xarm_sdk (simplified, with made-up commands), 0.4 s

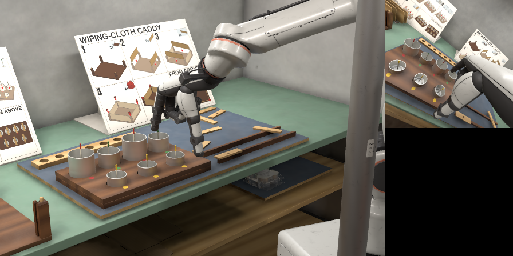R 394 350 900, 11 4 -99, 92 37 11, 97, tips 22 -14 176, 21 148 176, 9 62 106, -14 57 94, -31 56 84. Base. Camera -908 773 1413, 89 -32 -34, -34 -94 -1
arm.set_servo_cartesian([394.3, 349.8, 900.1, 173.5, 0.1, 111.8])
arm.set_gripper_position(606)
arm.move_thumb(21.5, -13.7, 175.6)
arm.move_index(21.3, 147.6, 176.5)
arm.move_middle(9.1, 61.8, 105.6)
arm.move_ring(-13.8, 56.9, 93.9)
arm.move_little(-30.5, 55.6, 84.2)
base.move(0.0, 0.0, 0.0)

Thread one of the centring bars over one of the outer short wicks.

arm.set_servo_cartesian([436.2, 322.8, 922.9, 174.2, 0.1, 111.9])
arm.set_gripper_position(427)
arm.move_thumb(21.7, 8.5, 177.1)
arm.move_index(21.5, 130.9, 178.2)
arm.move_middle(9.1, 61.9, 105.3)
arm.move_ring(-13.8, 57.0, 93.6)
arm.move_little(-30.1, 55.6, 84.1)
